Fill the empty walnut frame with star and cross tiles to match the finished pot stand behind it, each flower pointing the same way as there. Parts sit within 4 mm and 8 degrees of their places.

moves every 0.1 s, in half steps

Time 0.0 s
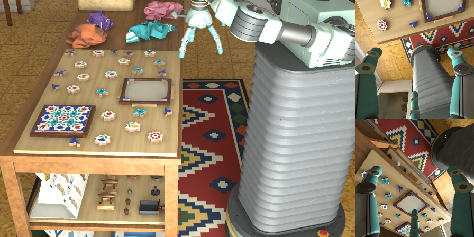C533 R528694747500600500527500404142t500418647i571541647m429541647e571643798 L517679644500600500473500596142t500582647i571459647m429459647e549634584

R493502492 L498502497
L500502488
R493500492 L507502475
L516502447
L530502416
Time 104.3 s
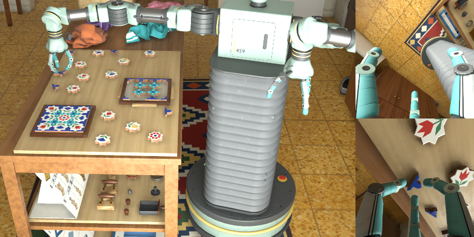C533 R366744730500600500556500417039t500472646i524514645m477513645e436682736 L597701594500600500404500526142t500582647i571459647m429459647e665657604

Rt500504499i495497499m504498499
R503502501t500500501i500500501m500500501
Rt500499501i501501501m498501501
hold
hold
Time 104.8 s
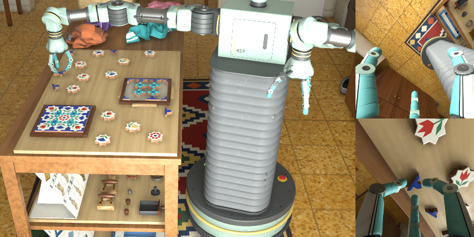C533 R366745730500600500556500417040t500472647i524514646m475514646e436682736 L597701594500600500404500526142t500582647i571459647m429459647e665657604

Rm499501500
hold
R504498500
hold
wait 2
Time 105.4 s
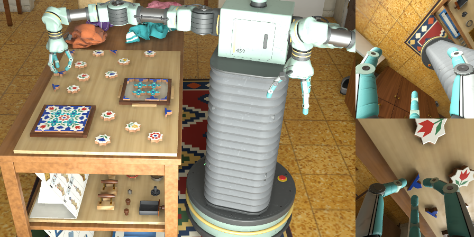C533 R366744730500600500556500417041t500472647i525514646m475514646e436682736 L597701594500600500404500526142t500582647i571459647m429459647e665657604

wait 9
R503516501498502501500t500505500i496498500m504498500
R502530499498504501500
R502532499t500505500i496497500m504498500
R502524499t500505500i496497500m504498500
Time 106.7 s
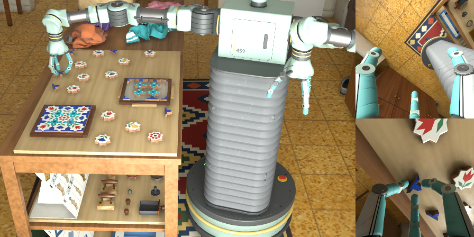C533 R366748729500600500555500417033t500476647i521512646m478513646e436682736 L597701594500600500404500526142t500582647i571459647m429459647e665657604

R503512501t500505500i496498500m504498500
Rt500505500i496498500m504497500
Rt500505500i496498500m504497500
Rt500505500i496497500m504497500
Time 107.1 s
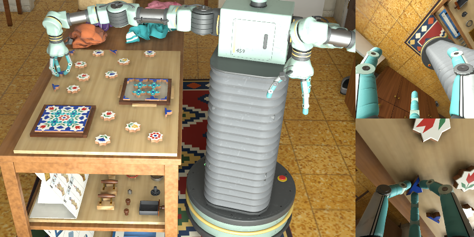C533 R366749729500600500555500416023t500482647i517510647m482510647e436683735 L597701594500600500404500526142t500582647i571459647m429459647e665657604

Rt500505500i496497500m504498500
Rt500505500i495497500m505498500
Rt500503498i497499498m503498498
Rt500505497i493496496m507496496
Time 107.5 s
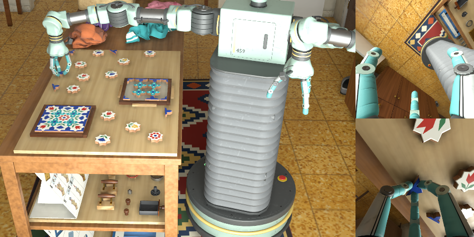C533 R366749729500600500555500416016t500486647i515508647m485508647e436683735 L597701594500600500404500526142t500582647i571459647m429459647e665657604

Rt500508495i489494493m511494493
hold
hold
hold
R503480501
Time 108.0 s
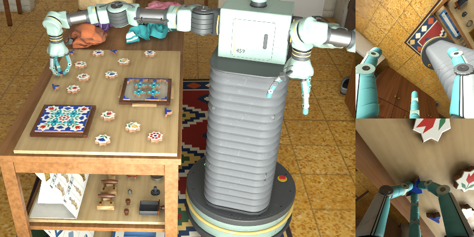C533 R366749729500600500555500416014t500487646i514508646m486508646e436683735 L597701594500600500404500526142t500582647i571459647m429459647e665657604

R504462500
R515454494500496500500
R527458487500492500500
R550468474500484500500
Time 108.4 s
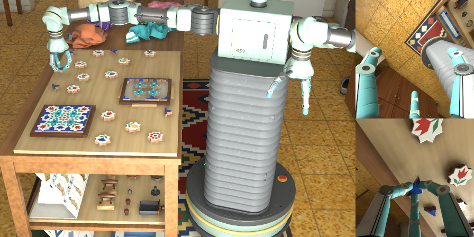C533 R367743728500600500556500417014t500487646i514508646m486508646e437681740 L597701594500600500404500526142t500582647i571459647m429459647e665657604

R567474464500478500500e531506579
R585480456500470500500e536510583
R604486445500464500500e538514578
R621490433500458500500
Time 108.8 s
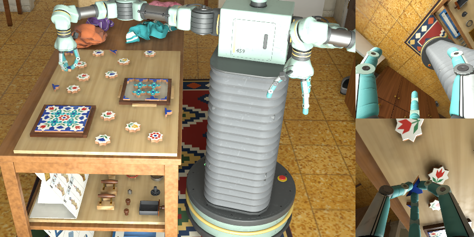C533 R379739722499600500568501426014t500487646i514508646m486508646e442683754 L597701594500600500404500526142t500582647i571459647m429459647e665658604

R635496422499452498500
R645498419499450498500
R650500416499448498500e521506532
R653502417499446498500e513510518
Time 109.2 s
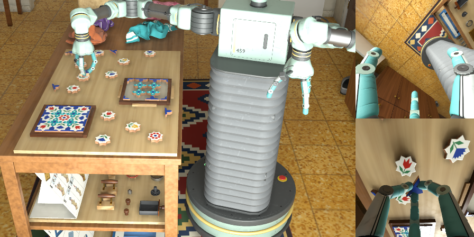C533 R401738709499600500585501447014t500487646i514508646m486508646e448684763 L597701594500600500404500526142t500582647i571459647m429459647e665657604

R654502414499446498500
R652502415499446498500i489495494m510495495
R647506418500448496500
R640508422500450496500e476504463
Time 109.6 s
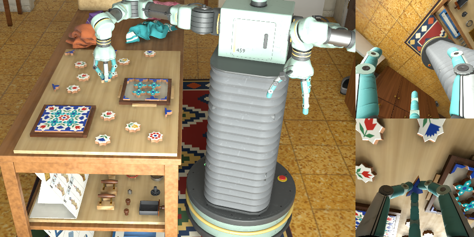C533 R423739698498600500596501471014t500487646i514508646m486508646e448684763 L597701594500600500403500526142t500582647i571459647m429459647e665657604

R621514433501458497500
R602518444499464498500
R572522461499476498500
R548524475499484498500
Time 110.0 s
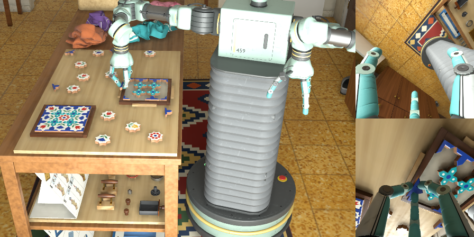C533 R443741686499600500600501496014t500487646i514508646m486508646e444685757 L597701594500600500404500526142t500582647i571459647m429459647e665657604

R525518488499492498500
hold
hold
hold
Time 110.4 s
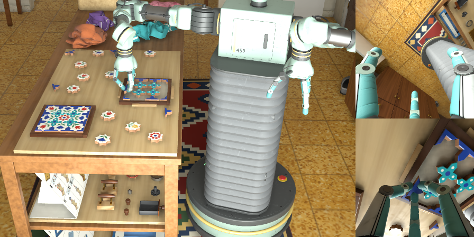C533 R446743685500600500600500499014t500487646i514508646m486508646e443685755 L597701594500600500404500526142t500582647i571459647m429459647e665657604

hold
hold
hold
R501502502
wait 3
Rt500497499i488496494
Ri493497497m506497497
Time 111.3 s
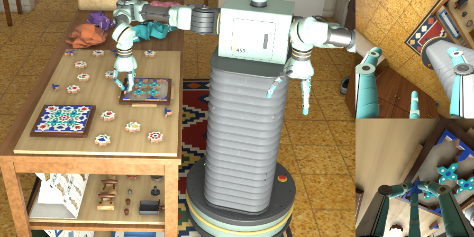C533 R446743685500600500600500499015t500485646i513507646m486507646e443685755 L597701594500600500404500526142t500582647i571459647m429459647e665657604

Rt500497499i493498497
Rt500496499m507499497
Rm507500498
Rt500496500
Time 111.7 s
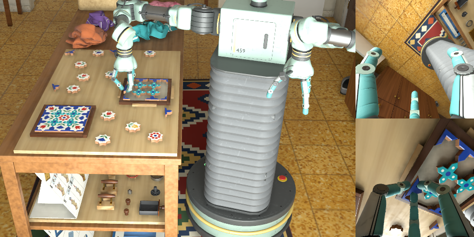C533 R446743685500600500600500499018t500480644i514507646m485506646e443685755 L597701594500600500404500526142t500582647i571459647m429459647e665657604

Rt500494501i494499498
hold
hold
hold
Rt500493501
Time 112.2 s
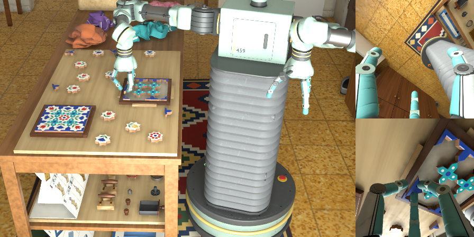C533 R446743685500600500600500499021t500475645i514507646m486507646e443685755 L597701594500600500404500526142t500582647i571459647m429459647e665657604

hold
Rt500493501
Rt500493501
hold
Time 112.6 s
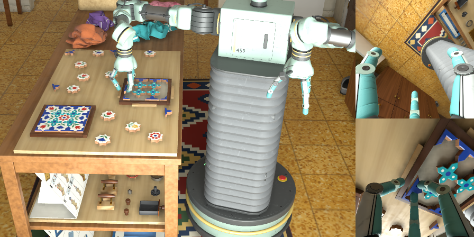C533 R446743685500600500600500499027t500466647i514507646m486507646e443685755 L597701594500600500404500526142t500582647i571459647m429459647e665657604

Rt500496500
hold
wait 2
R501506502500498500500
R501512502
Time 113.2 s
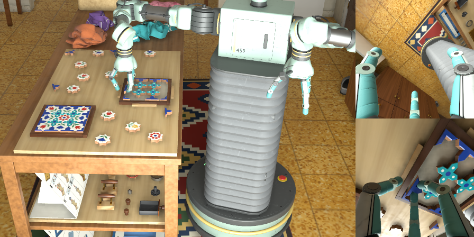C533 R446744685500600500600500500030t500462647i514507646m486507646e443685755 L597701594500600500404500526142t500582647i571459647m429459647e665657604

R501520502
R501524502
R501524502
R501518502
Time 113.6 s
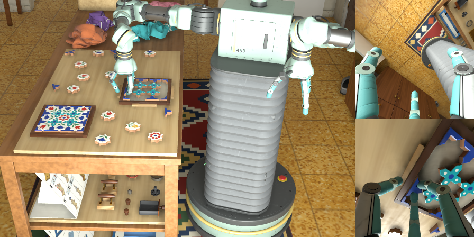C533 R446747685500600500600500500030t500462647i514507646m486507646e443685755 L597701594500600500404500526142t500582647i571459647m429459647e665657604

hold
hold
R503502501
hold
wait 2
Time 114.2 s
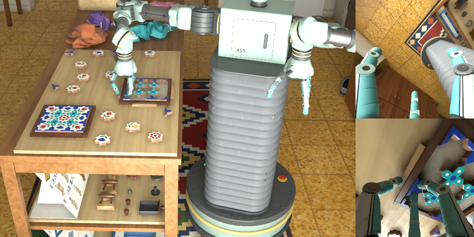C533 R446748685500600500600500500031t500462647i515506646m485507646e443685755 L597701594500600500404500526142t500582647i571459647m429459647e665657604

Ri495499498m505500498
Ri498500500m502500500
Rt500499500i501500500m499500500
Rt500497500i502501500m498501500
Rt500496500i503502500m497502500
Rt500495500i504503500m496503500
Rt500489500i517511500m483511500
Rt500492500i518512500m482512500
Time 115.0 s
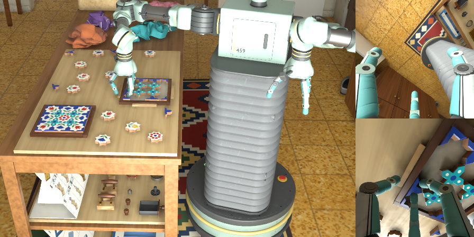C533 R446748685500600500600500500046t500455647i522511646m479511646e443685755 L597701594500600500404500526142t500582647i571459647m429459647e665657604

Rt500497500i514510500
Rt500503500m493505500
R503498501t500506500
R503480501t500506500
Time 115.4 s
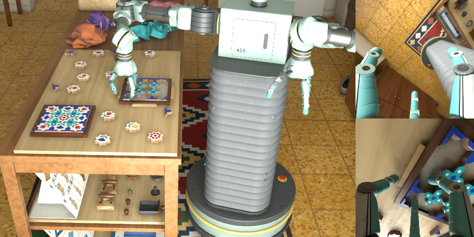C533 R446748685500600500600500500068t500454647i535520646m465520646e443685755 L597701594500600500404500526142t500582647i571459647m429459647e665657604

R499464503
R487460505500496500500
R466468508500494500500
R429480513500488500500e502500503
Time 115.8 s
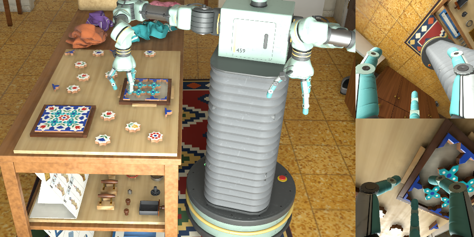C533 R444742685500600500600500502067t500458647i536520646m464520646e443684756 L597701594500600500404500526142t500582647i571459647m429459647e665657604

R391488519500484500500
R360494525500480500500
R344498529501478502500
R335500530499476503500
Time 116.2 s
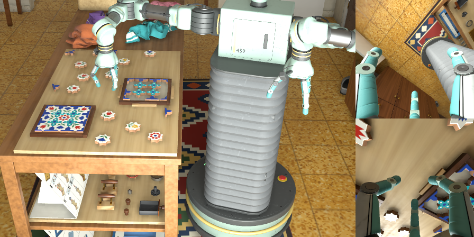C533 R423741688501600500599499512067t500458647i536520646m464520646e443683756 L597701594500600500404500526142t500582647i571459647m429459647e665657604

R332500529499476503500e480490456
R332500529499476503500e472494440
R335500530501476502500e468496424
R344502529502476503500
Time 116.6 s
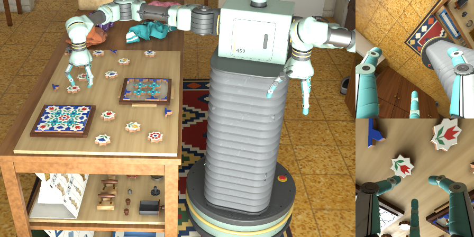C533 R396741692501600499597499525067t500458647i535520646m464520646e440681748 L597701594500600500404500526142t500582647i571459647m429459647e665657604

R356504527502478503500
R377510522500482504500
R395514518499484503500
R420518513499488503500
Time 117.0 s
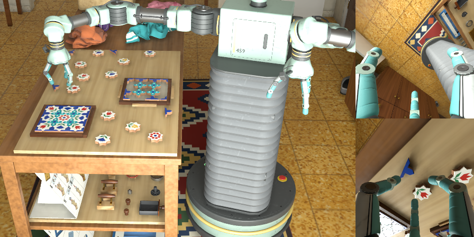C533 R374742696501600499594499535067t500458647i536520646m464520646e435681731 L597701594500600500404500526142t500582647i571459647m429459647e665657604

R444518511
R469516506502496503500
hold
hold
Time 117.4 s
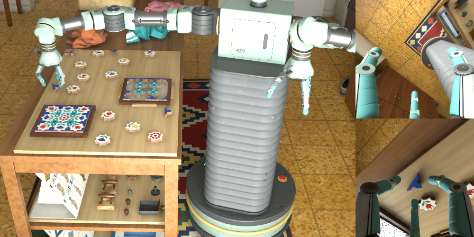C533 R366745697501600500592500539067t500458647i536520646m464520646e433682719 L597701594500600500404500526142t500582647i571459647m429459647e665657604

hold
hold
hold
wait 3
R505500501
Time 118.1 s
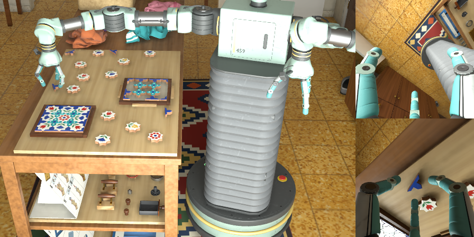C533 R366745697500600500592500539067t500458647i536520646m464520646e433682719 L597701594500600500404500526142t500582647i571459647m429459647e665657604

hold
hold
hold
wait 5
R504514500500498500500t500505500i497498500m503498500
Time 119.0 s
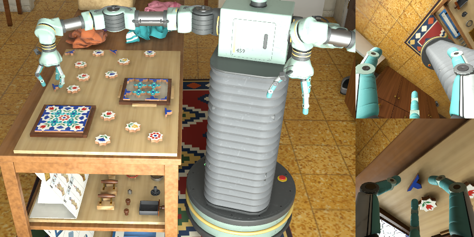C533 R366745697500600500592500539066t500458647i535520646m464520646e433682720 L597701594500600500404500526142t500582647i571459647m429459647e665657604

R504526500500496500500i496498500m504498500
R504528500t500506499i496498500
R504522500t500506500i496498500m504498500
Rt500505500i496498500m504498500
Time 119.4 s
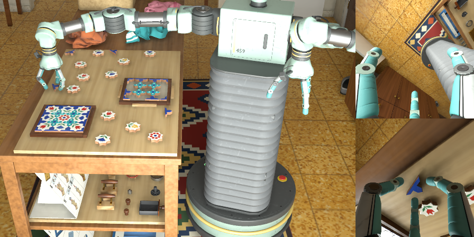C533 R366749697500600500591500540054t500466647i531518646m469518646e433683719 L597701594500600500404500526142t500582647i571459647m429459647e665657604

Rt500505500i496498500m504498500
Rt500505500i496498500m504498500
Rt500505500i496498500m504498500
Rt500505500i496498500m504498500
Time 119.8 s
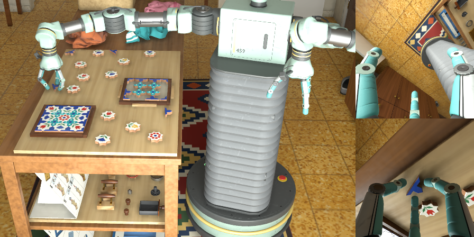C533 R367749697500600500591500540043t500472647i526515646m474515646e433683719 L597701594500600500404500526142t500582647i571459647m429459647e665657604

Rt500505500i496498500m504498500
Rt500505500i496497500m504498500
Rt500505500i496497500m503498500
Rt500505500i496497500m503498500
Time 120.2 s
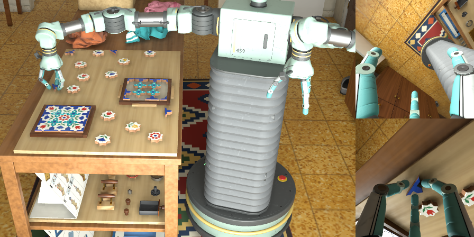C533 R366749697500600500591500540031t500479647i521512646m478513646e433683719 L597701594500600500404500526142t500582647i571459647m429459647e665657604

Rt500505500i496498500m503498500
Rt500505500i496498500m504498500
Rt500505500i496498500m504498500
Rt500505500i496498500m504498500
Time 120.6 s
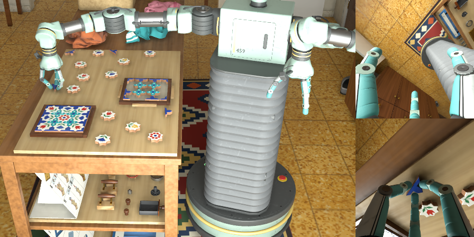C533 R366749697500600500591500540022t500484647i517510646m482511646e433683719 L597701594500600500404500526142t500582647i571459647m429459647e665657604

Rt500505500i496498500m504497500
Rt500505500i496498500m504497500
Rt500500499i500499500m504497500
Rt500502499i498498499m502499499
Rt500506497i493496497m505497497
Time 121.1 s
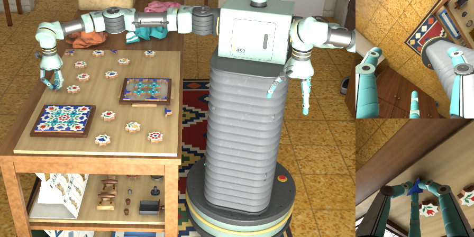C533 R367749697500600500591500540016t500487647i516509647m485509647e433683719 L597701594500600500404500526142t500582647i571459647m429459647e665657604

Rt500510496i489494495m509495495
Rt500507497i491495496m507495496
Ri492495496
hold
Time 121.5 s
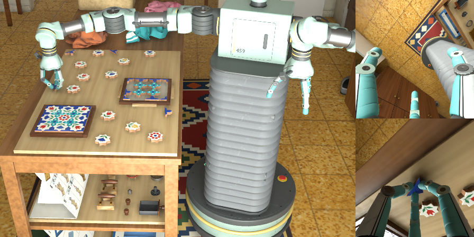C533 R366749697500600500591500540014t500489647i514509647m485509646e433683719 L597701594500600500404500526142t500582647i571459647m429459647e665657604

R504490502
R504470502
R512456500500498500500
R525454495498494501500
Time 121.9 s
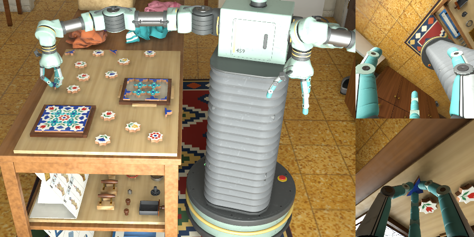C533 R366747697500600500591500541014t500489647i514509647m485509646e433682720 L597701594500600500404500526142t500582647i571459647m429459647e665657604

R547462489500486500500
R572472482500474500500
R594478476500466500500
R618484469500458500500
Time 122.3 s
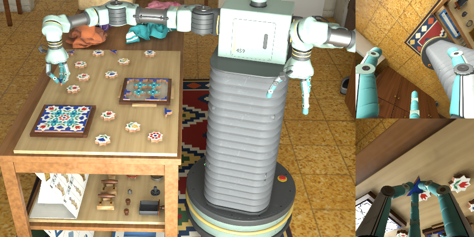C533 R374740695500600500587500549014t500489647i514509647m485509646e435680733 L597701594500600500404500526142t500582647i571459647m429459647e665657604

R640490463499450498500t500507497i491494495m508495496
R657496456499444498500t500508496i490493494m510494495e525508571 Le497498499
R668500455499440498500t500509496i489493494e521510557
R671500453499440498500e516510539
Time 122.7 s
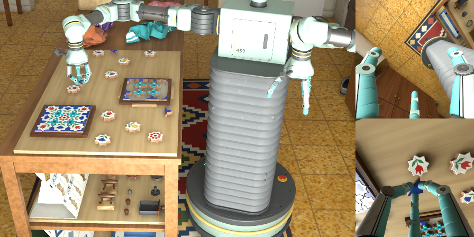C533 R399739688499600500568500574013t500489647i514508646m485509646e439681747 L597701594500600500404500526142t500582647i571459647m429459647e665657604

R672502454499438498500e509502525
R672502454501438497500e504502507
R672502454501438497500
R668504455501440497500
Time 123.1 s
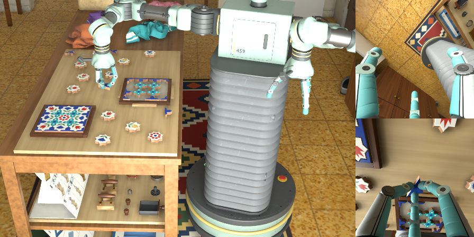C533 R427739681499600500539500592013t500489647i514509646m485509646e441682750 L597701594500600500404500526142t500582647i571459647m429459647e665657604

R661506456499442498500
R644512461499448498500
R622518467499456498500
R590522476501468497500
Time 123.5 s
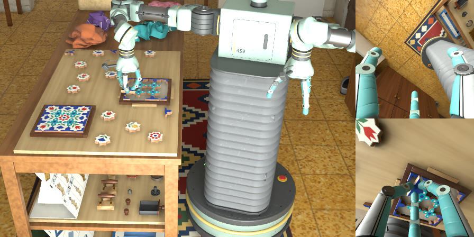C533 R451740674499600500509500600013t500489647i514509646m485509646e438681744 L597701594500600500404500526142t500582647i571459647m429459647e665657604

R560524484501478497500
R534518492
hold
R507506500499498498500
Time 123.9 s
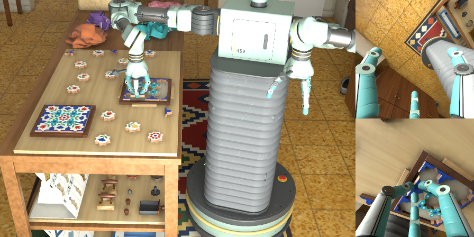C533 R458743672500600500500500600013t500489647i514509646m485509646e437681739 L597701594500600500404500526142t500582647i571459647m429459647e665657604

R504502502
hold
hold
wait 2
R500502500
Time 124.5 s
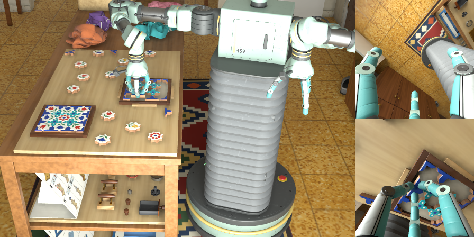C533 R459743672501600500499500600013t500489647i514509646m485509646e437681739 L597701594500600500404500526142t500582647i571459647m429459647e665657604

Ri490492494
hold
hold
Rt500502498
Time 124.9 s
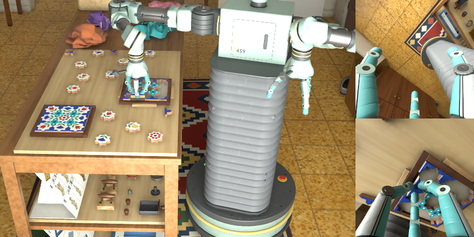C533 R458743672501600500500500600013t500489647i514508646m486509646e437681739 L597701594500600500404500526142t500582647i571459647m429459647e665657604

Rt500497500i494495497m507496497
Rt500497499i494496497
Rt500497499i493498497m506498497
Rt500497499
